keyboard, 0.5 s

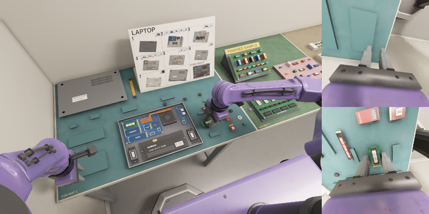R 239 686 370, 0 100 0, 33 0 -94, 37. L -272 639 124, 0 100 0, 32 0 -95, 25. Base. Camera 712, 2 84 54, 100 -2 0

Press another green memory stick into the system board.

R> f3
